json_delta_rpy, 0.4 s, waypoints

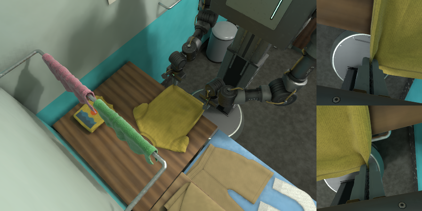R 272 -219 783, 3 0 -100, 1 -100 0, 3. L 274 22 783, 3 -1 -100, 1 -100 1, 3. Base. Camera 854 218 1882, -32 -33 -89, -68 73 -2

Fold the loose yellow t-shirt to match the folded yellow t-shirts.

{"right": {"position": {"x": 6.4, "y": -1.0, "z": -3.6}, "rotation": {"roll": 0.0, "pitch": 1.1, "yaw": 0.0}, "grip": 0.00}, "left": {"position": {"x": 5.3, "y": 2.4, "z": -3.4}, "rotation": {"roll": 0.5, "pitch": 1.2, "yaw": 0.0}, "grip": 0.00}}
